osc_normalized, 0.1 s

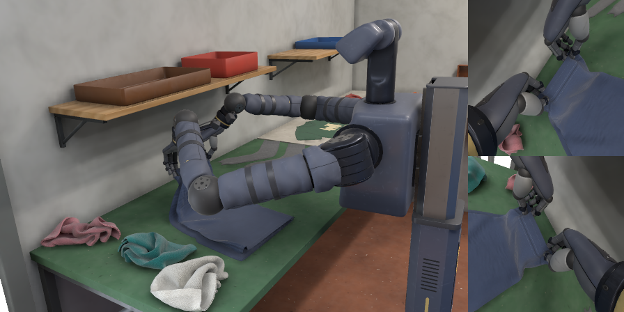R 625 -31 142, 0 0 -100, 85 52 1, 0, tips 15 55 117, 23 58 126, 3 57 125, -13 52 122, -28 52 109. L 636 97 141, 0 0 -100, -84 54 0, 0, tips 14 -53 118, 22 -61 127, 2 -58 126, -13 -51 122, -27 -52 109. Base. Camera -194 1172 647, 48 -82 -32, -87 -49 -5

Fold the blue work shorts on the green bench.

[-0.032, 0.005, 0.013, 0.000, 0.000, 0.000, 1.00, 0.000, 0.000, 0.000, 0.000, 0.000, 0.000, 0.000, 0.000, 0.000, 0.000, 0.000, 0.000, 0.000, 0.000, 0.000, -0.033, 0.006, 0.012, 0.000, 0.000, 0.000, 1.00, 0.000, 0.000, 0.000, 0.000, 0.000, 0.000, 0.000, 0.000, 0.000, 0.000, 0.000, 0.000, 0.000, 0.000, 0.000, 0.000, 0.000, 0.000]
